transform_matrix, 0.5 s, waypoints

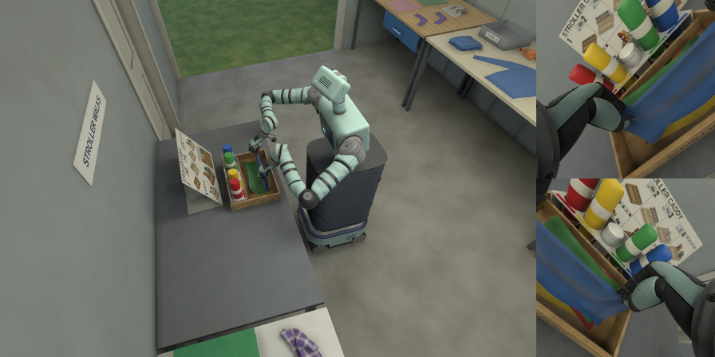R 495 -95 124, 0 0 -100, 100 1 0, 0, tips 7 37 101, 15 41 105, 3 49 104. L 489 86 106, -1 0 -100, -100 -1 1, 0, tips 12 -36 103, 14 -46 106, 3 -45 104. Base. Camera 640 1127 1356, -10 -63 -77, -97 24 -7
right matrix: -0.009 1.000 0.002 0.495 1.000 0.009 -0.001 -0.095 -0.001 0.002 -1.000 0.124; gripper: 0.000; thumb: 0.007 0.037 0.101; index: 0.015 0.041 0.105; middle: 0.003 0.049 0.104
left matrix: 0.013 -1.000 -0.009 0.489 -1.000 -0.013 0.002 0.086 -0.002 0.009 -1.000 0.106; gripper: 0.000; thumb: 0.012 -0.036 0.103; index: 0.014 -0.046 0.106; middle: 0.003 -0.045 0.104
base: 0.000 0.000 0.000

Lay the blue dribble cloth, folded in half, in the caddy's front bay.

right matrix: -0.010 1.000 0.006 0.527 1.000 0.010 -0.006 -0.093 -0.006 0.006 -1.000 0.099; thumb: 0.015 0.050 0.096; index: 0.017 0.030 0.099; middle: 0.003 0.045 0.103
left matrix: 0.004 -1.000 -0.009 0.514 -1.000 -0.004 0.004 0.085 -0.004 0.009 -1.000 0.086; thumb: 0.015 -0.050 0.096; index: 0.016 -0.031 0.100; middle: 0.003 -0.043 0.102
